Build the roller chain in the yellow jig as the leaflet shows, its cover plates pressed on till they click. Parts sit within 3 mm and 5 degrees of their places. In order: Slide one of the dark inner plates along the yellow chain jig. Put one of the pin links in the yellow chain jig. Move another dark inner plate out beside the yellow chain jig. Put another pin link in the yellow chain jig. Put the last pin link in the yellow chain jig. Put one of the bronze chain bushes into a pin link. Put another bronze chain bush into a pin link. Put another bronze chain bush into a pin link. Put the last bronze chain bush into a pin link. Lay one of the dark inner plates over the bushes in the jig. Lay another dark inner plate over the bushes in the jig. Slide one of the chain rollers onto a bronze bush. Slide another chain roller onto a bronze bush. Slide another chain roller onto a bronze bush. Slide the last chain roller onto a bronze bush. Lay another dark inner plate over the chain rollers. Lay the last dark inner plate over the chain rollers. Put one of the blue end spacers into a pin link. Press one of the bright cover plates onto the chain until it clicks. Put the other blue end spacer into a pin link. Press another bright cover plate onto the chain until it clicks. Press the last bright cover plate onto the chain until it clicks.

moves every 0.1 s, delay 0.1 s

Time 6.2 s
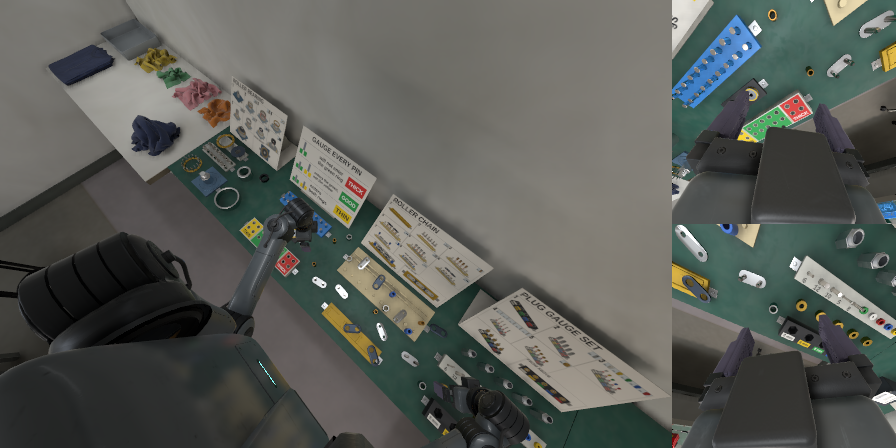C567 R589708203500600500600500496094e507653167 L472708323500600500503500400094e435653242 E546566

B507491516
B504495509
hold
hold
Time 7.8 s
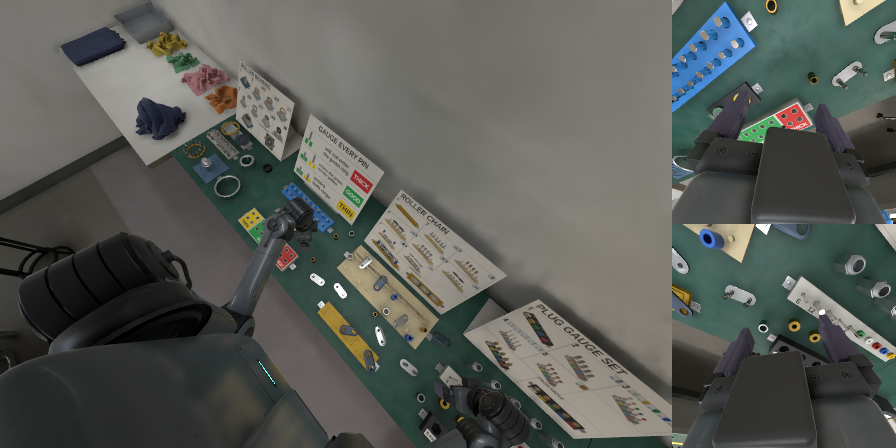C566 R586704205500600500600500494094e504650171 L471704327500600500501500400094e433650247 E546566

hold
E497500
E480501
E450503
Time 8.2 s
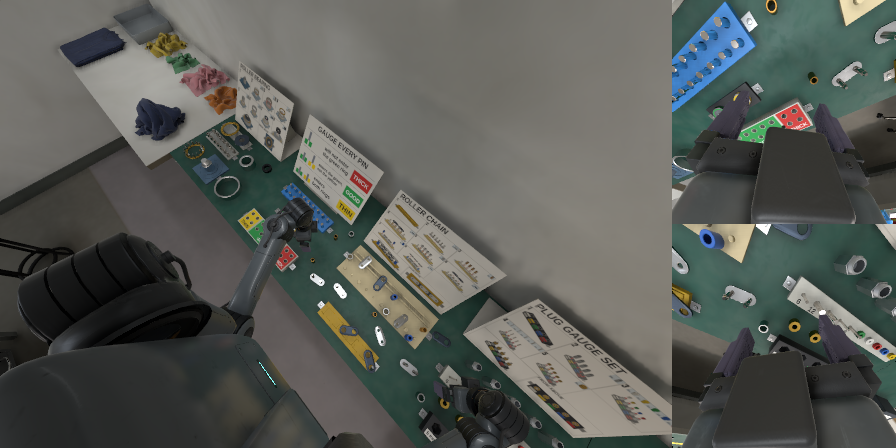C566 R586704205500600500600500494094e504650171 L471704327500600500501500400094e433650246 E546566

E417504
E390506
E377506
E380506
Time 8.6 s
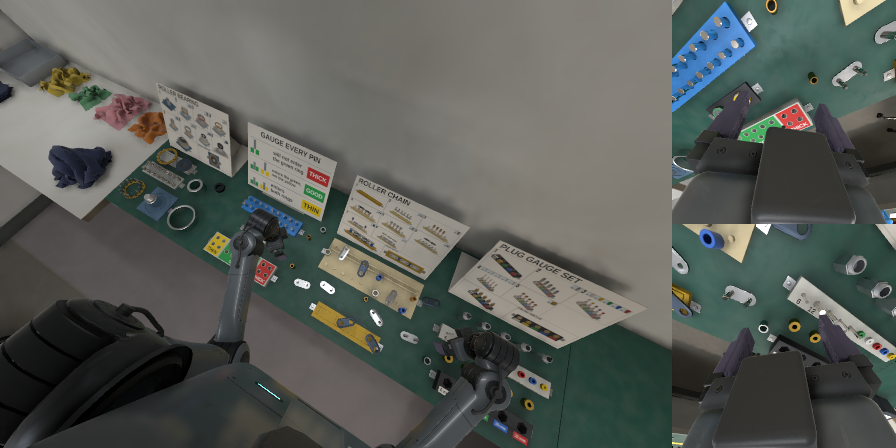C568 R589705231500600500597500523094e521651173 L444705313500600500530500405094e431651225 E525567

E400505
E434503
hold
hold
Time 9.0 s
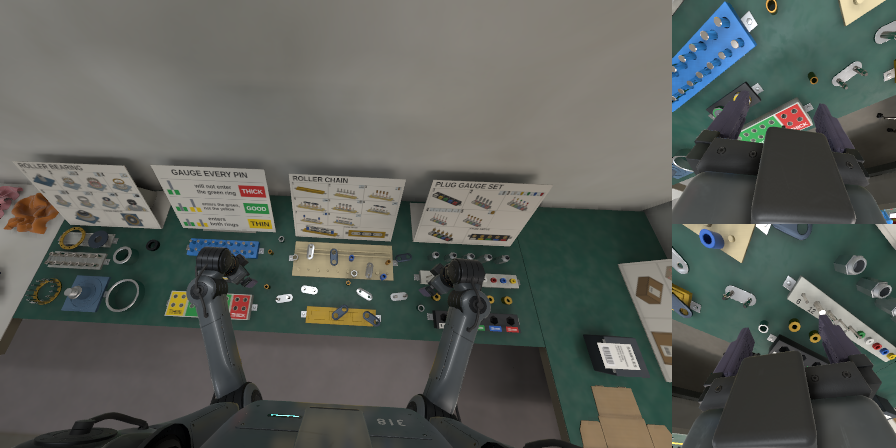C568 R583703278500600500577500564094e547649197 L416703287500600500570500428094e444649203 E502569

hold
hold
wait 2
R495502497500499500460 L503502498500497500469
R487505492500498500460 L508504495500493500500
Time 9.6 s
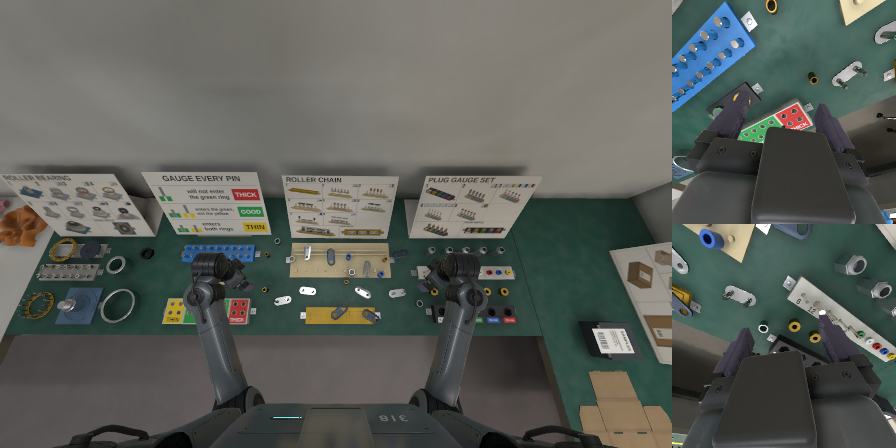C568 R581703282500600500574500568094e549649199 L414703283500600500573500432094e446649201 E500569

R476509484500496500460 L514507491500487500500
R466513477500495500500 L520510487500482500500
R458517471500493500500 L526513483500476500500
R452519468500492500465 L531516481500472500500
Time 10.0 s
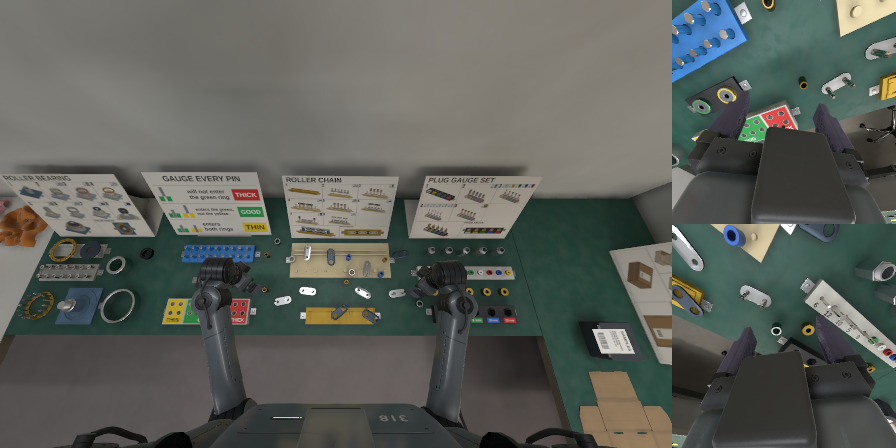C568 R574706278500600500571500571087e551647189 L419706281500600500582500443093e444648194 E500569

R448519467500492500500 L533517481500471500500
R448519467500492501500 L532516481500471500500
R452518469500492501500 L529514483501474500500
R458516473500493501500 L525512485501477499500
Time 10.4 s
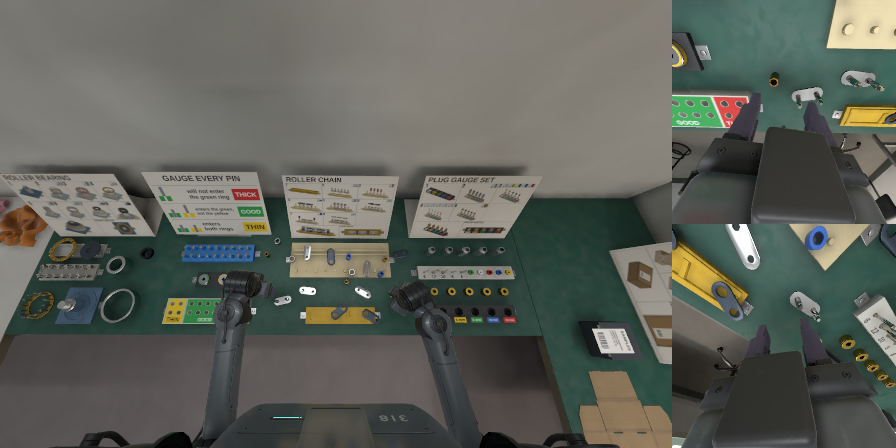C568 R549715262501600500561499580045e568643176 L434713271499600499599500488063e436645182 E500569

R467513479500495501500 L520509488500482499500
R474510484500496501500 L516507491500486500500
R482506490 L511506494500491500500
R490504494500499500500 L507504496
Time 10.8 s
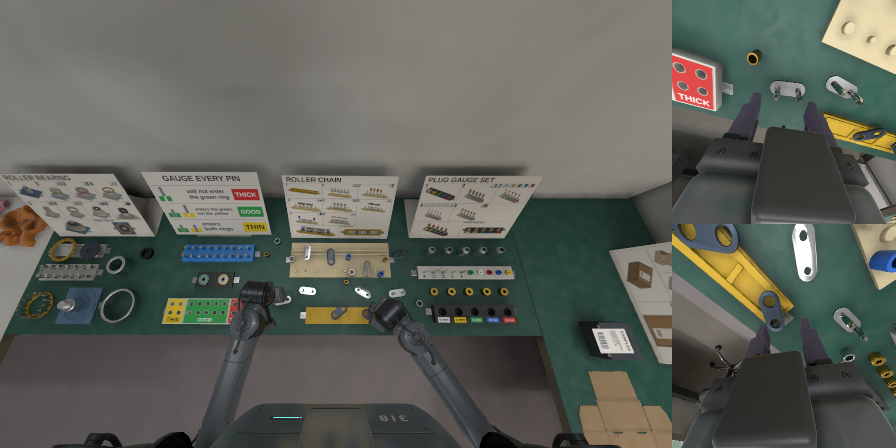C568 R534721252500600500554500584045e582641179 L443718266500600500599500517063e431643178 E500569

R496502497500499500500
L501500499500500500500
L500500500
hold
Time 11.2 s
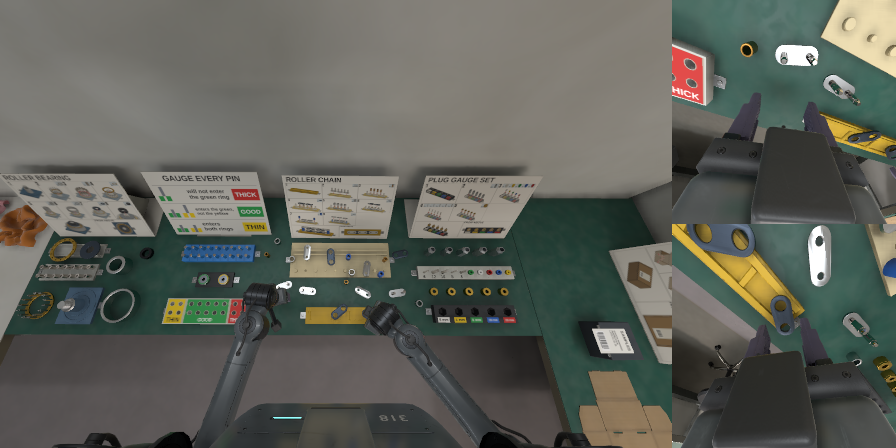C568 R531722250501600500552500585045e584641181 L445719265500600500598500520063e430643178 E500569

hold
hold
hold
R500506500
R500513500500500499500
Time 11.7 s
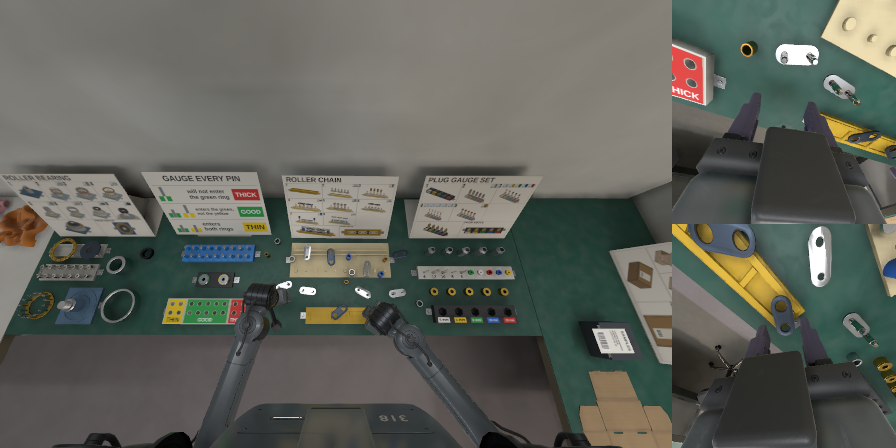C568 R531722250500600500552500585045e583641181 L445719265500600500598500520063e430643178 E500569

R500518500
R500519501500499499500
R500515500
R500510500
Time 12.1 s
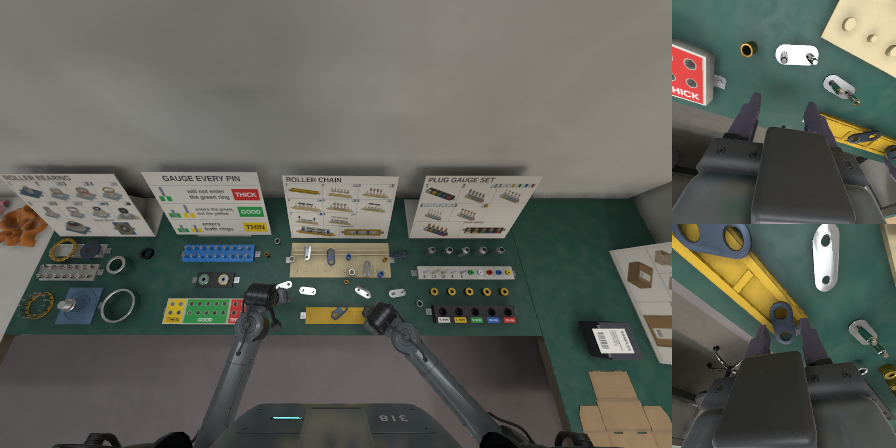C568 R531729250502600500552499586045e584642185 L445719265500600500598500520063e430643178 E500569

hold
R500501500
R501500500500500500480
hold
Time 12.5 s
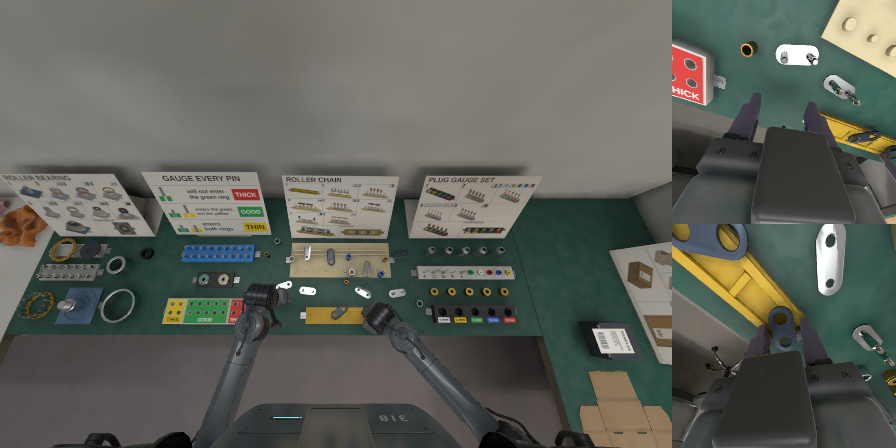C568 R531732250502600500552499586045e584643186 L445719265500600500598500520063e430643178 E500569

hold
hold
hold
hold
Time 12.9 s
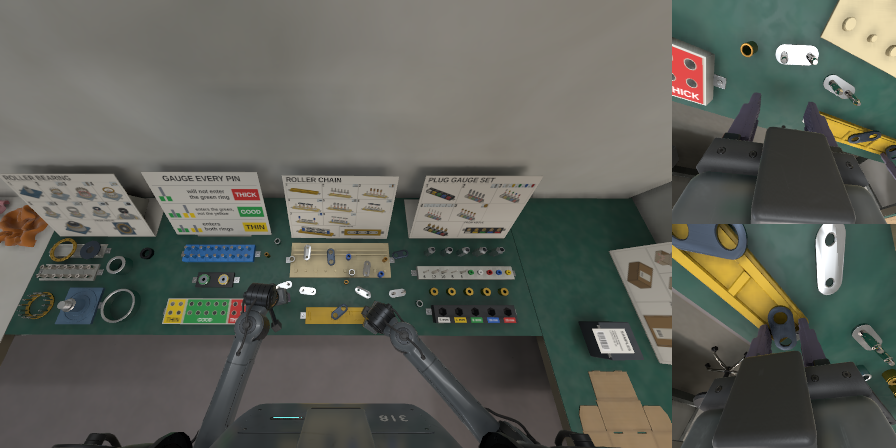C568 R531732250502600500552499586034e584643186 L445719265500600500598500520063e430643178 E500569

hold
hold
R500495500500500500492 L500500504500498500500
R502490501 L500500510500496500500
R509486507 L500501519500495500500
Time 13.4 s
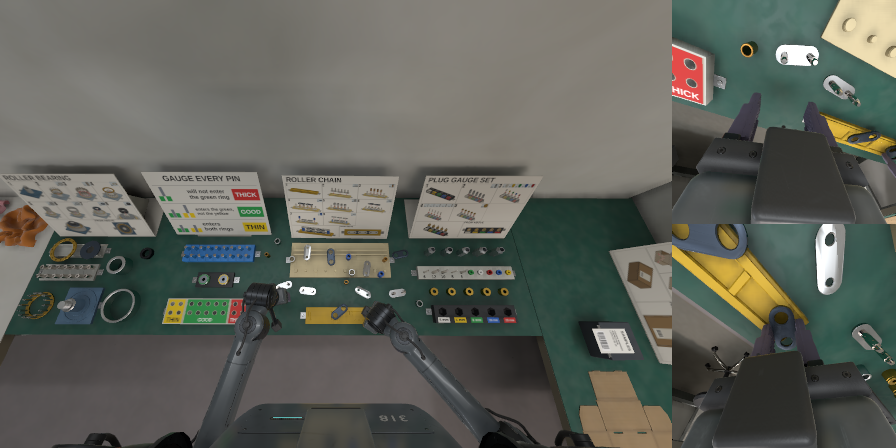C568 R531732250502600500552499586032e584643186 L445719265500600500598500520063e431644178 E500569

R517485513500500501500 L500502525500493500500
R523492517 L500501526500492500500
R526501518 L499501521500494500500
R523506516500500501500 L499501514500497500500
